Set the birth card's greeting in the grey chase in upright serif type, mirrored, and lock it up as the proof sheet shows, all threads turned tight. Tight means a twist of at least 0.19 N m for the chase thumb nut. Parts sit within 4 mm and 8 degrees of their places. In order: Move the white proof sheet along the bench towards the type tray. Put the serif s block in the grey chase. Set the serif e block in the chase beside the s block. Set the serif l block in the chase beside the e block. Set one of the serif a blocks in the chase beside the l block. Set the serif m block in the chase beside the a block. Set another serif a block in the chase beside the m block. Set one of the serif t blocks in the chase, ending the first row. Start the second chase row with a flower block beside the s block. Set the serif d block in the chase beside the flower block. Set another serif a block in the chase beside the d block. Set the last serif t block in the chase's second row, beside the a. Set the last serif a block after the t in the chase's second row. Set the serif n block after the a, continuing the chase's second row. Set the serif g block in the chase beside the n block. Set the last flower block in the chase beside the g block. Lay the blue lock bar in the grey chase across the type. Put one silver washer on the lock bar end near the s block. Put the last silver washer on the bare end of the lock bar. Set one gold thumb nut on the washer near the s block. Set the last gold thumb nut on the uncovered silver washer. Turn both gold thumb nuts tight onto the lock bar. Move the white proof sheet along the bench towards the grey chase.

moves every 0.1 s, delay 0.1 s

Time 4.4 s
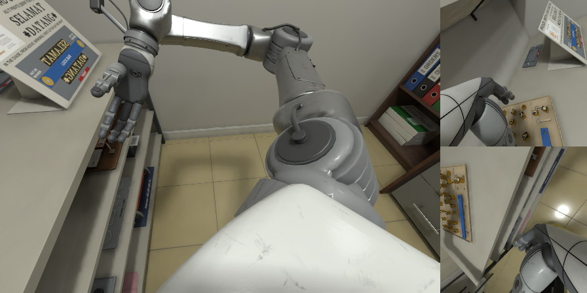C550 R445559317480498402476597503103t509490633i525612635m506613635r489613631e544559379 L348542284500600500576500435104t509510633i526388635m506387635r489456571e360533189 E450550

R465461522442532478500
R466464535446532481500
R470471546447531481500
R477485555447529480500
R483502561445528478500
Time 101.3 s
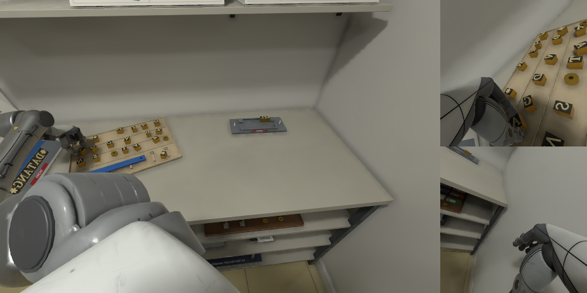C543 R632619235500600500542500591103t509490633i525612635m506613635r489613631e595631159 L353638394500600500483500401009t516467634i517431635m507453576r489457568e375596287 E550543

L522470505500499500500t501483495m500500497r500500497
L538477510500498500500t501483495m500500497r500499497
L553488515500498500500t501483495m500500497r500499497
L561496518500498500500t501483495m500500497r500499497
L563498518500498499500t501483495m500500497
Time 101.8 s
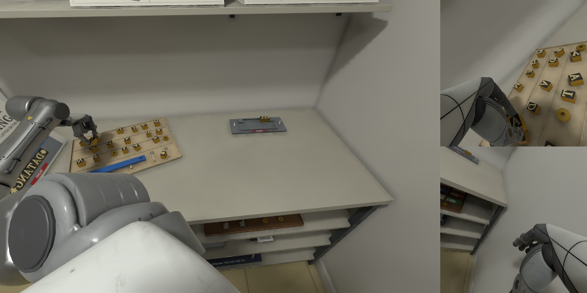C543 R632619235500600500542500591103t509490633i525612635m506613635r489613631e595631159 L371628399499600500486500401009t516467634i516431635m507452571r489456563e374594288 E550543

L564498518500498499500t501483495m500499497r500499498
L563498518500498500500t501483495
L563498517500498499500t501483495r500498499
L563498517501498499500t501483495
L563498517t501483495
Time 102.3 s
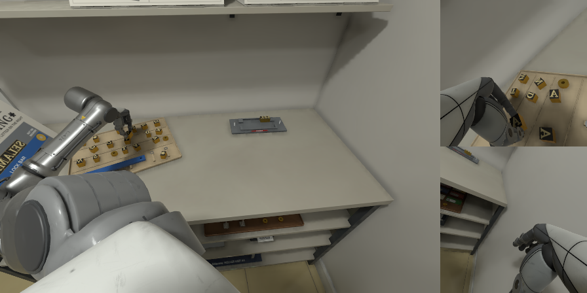C543 R632619235500600500542500591103t509490633i525612635m506613635r489613631e595631159 L405628409500600500490500400010t516467634i516431635m507451568r489454560e379600300 E550543

L563498518500499500500t501483495
L563498517500498499500t501483495
L563498517500498499500t501483495
L563497517501498500500t501483495
L562497517501498500500t501483495
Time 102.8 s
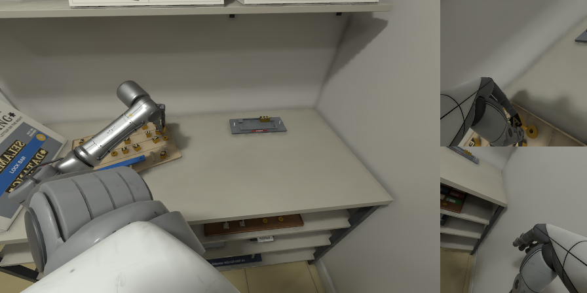C543 R632619235500600500542500591103t509490633i525612635m506613635r489613631e595631159 L438628418500600500494500400010t516467634i516431635m507451568r489453560e389605320 E550543

L563497517500498499500t501483495
L563498517500498499500t501483495
L563497517501498500500t501483495
L562497517501498500500t501483495
L562497517501498499500t501483495
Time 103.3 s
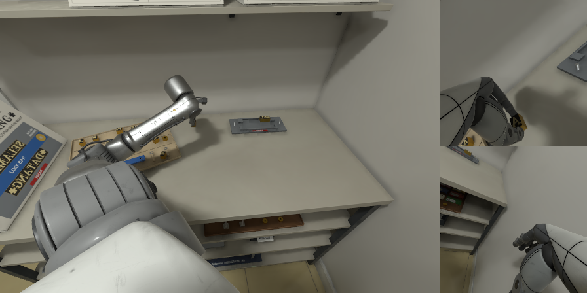C543 R632619235500600500542500591103t509490633i525612635m506613635r489613631e595631158 L472627428500600500498500400010t516467634i516431635m507451568r489453560e408606342 E550543

L563497517500498499500t501483495
L563498517500498499500t501483495
L563498517t501483495
L563498516501498499500t501483495
L563497517t501483495
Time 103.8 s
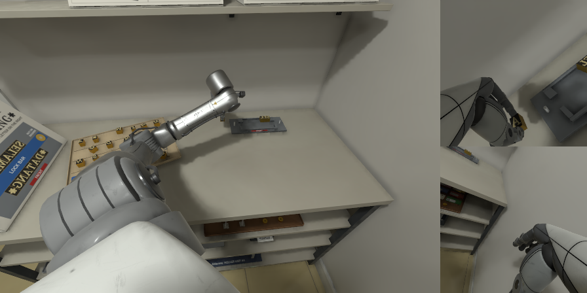C543 R632619235500600500542500591103t509490633i525612635m506613635r489613631e594631158 L505627438500600500502500400010t516467634i516431635m507451568r489453560e436607359 E550543

L563498517501498500500t501483495
L562498516501498500500t501483495
L558499515501498499500t501483495
L551500513t500483495
L539504510501499499500t500483495
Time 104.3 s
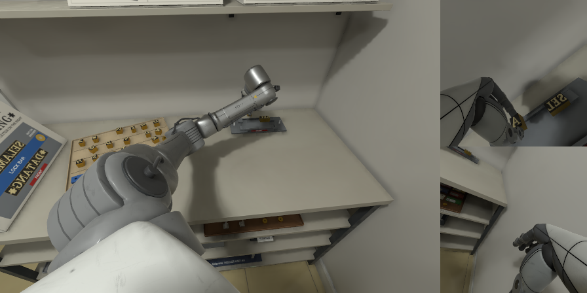C543 R631619235500600500542500591103t509490633i525612635m506613635r489613631e594631158 L537627447500600499506499400010t516467634i516431635m507451568r489453560e470602367 E550543

L524510506t500483495
L511512502t500483495
L503507499t500483495
Lt500483495
Lt500483495
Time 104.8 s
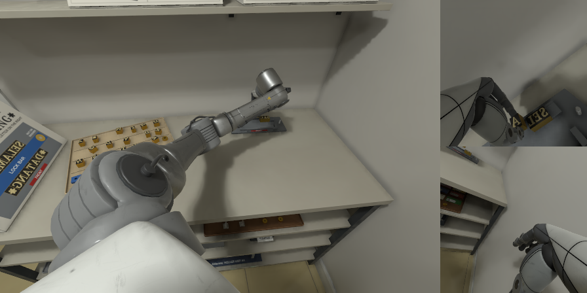C543 R631619235500600500542500591103t509490633i525612635m506613635r489613631e594631158 L547630450500600500507500400010t516467634i516431635m507451568r489453560e483600366 E550543

L499500499t500483495
L499501499t500483495
L498504499t500483495
L498506499t500483495
L499508498t500483495e500500500
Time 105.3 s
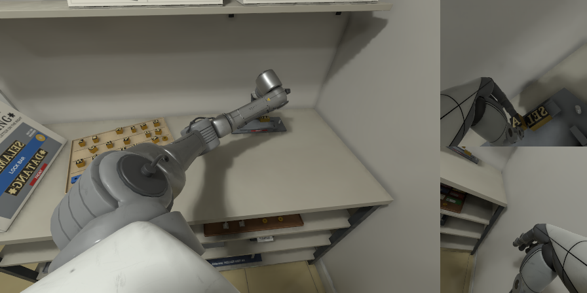C543 R631619235500600500542500591103t509490633i525612635m506613635r489613631e594631158 L546632450500600500507500400010t516467634i516431635m507451568r489453560e482600366 E550543

L499510498t500483495
L499510499t500483495
L500509500t500483495
L502505501t500483495
L502502501t500483495
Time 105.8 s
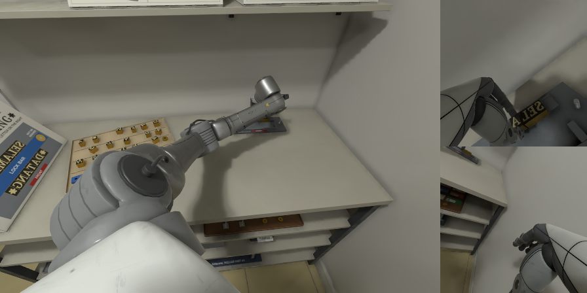C543 R631619235500600500542500591103t509490633i525612635m506613635r489613631e594631158 L547638450500600500507500400010t516467634i516431635m507451568r489453560e482602365 E550543

L501500500t500483495
Lt500483495
Lt500483495
L500499500t500483495
Lt500483495
Lt500483495
Lt499491498i501508498
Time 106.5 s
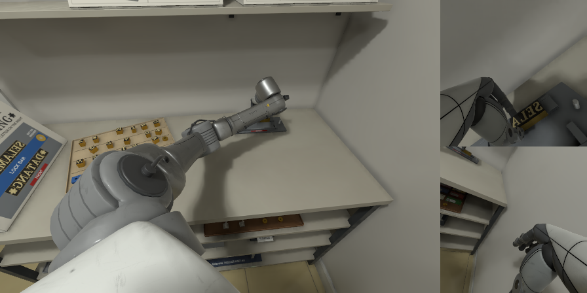C543 R631619235500600500542500591103t509490633i525612635m506613635r489613631e594631158 L547638450500600500507500400010t516468634i516431635m507451568r489453560e483602366 E550543

Lt500499500i500501500
Lt500501500i500499500
hold
Lt500500499i500499500
Li500499500
Lt500502500i500497500
Lt500503500
Li500499500
Li500499500m500501504r500502503
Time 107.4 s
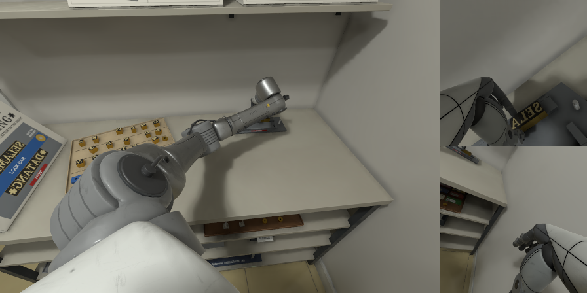C543 R631619235500600500542500591103t509490633i525612635m506613635r489613631e594631158 L547638450501600500507500400017t515472634i516427635m507451568r489453560e483602365 E550543

Li500499500m500502507r500501505
Lm499502508r500501506
Li500499500m499500504r500501506
Lm500500502r500501505
L499493499m500500502r500502504
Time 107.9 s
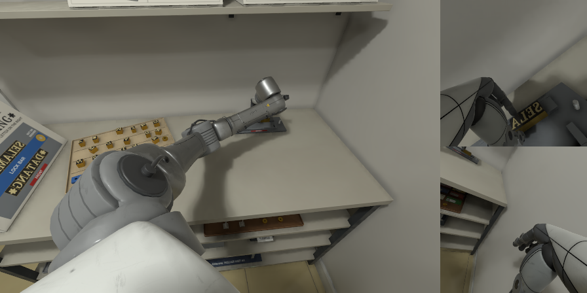C543 R631619235500600500542500591103t509490633i525612635m506613635r489613631e594631158 L547638450501600500507500400017t515473634i516426635m507453576r489455568e483602365 E550543

L499483499
L490477498m500500502
L473478496500499500500m500500502
L456484494m500500502
L444492492499498500500m500499502
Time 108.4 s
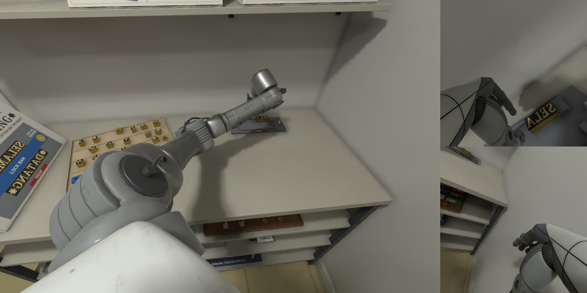C543 R631620235500600500542500591103t509490633i525612635m506613635r489613631e593631158 L540630449501600501508501400017t515473634i516425635m507454578r489457571e478601367 E550543

L437498492499498501500
L435500492499498501500e444506493
L435499491499498500500e444503491
L435499491500498500500e446502488
L435499491500497500500e449501485
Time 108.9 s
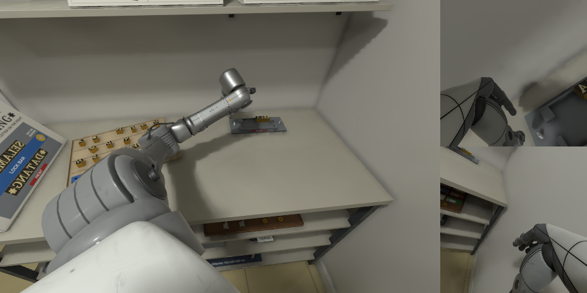C543 R631619235500600500542500591103t509490633i525612635m506613635r489613631e594631158 L508629445501600501511501401018t515473634i516425635m507453580r489457571e449605364 E550543

L435499491e451498484
L435499491499498501500
L435499491499498501500
L436499491499497500500
L436499491
